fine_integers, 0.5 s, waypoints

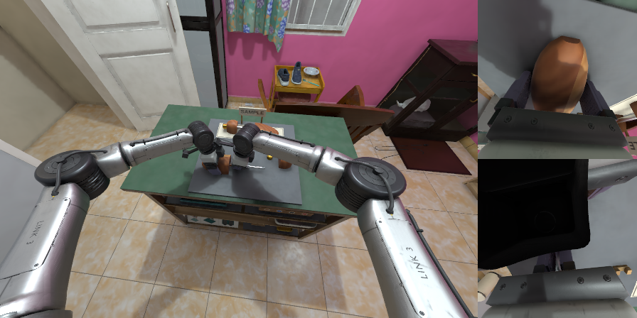R 578 57 40, 0 20 -98, 100 0 0, 11. L 583 139 31, 0 -25 -97, 100 -1 0, 83. Camera 231 8 597, 56 7 -83, 12 -99 0
57750,5737,4049,-21138,-21159,-2158,1067,58325,13891,3103,20952,20842,-2629,8281

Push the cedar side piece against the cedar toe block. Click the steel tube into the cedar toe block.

57659,5714,4044,-21107,-21163,-2143,2167,58270,14065,2716,20975,20881,-2554,4325
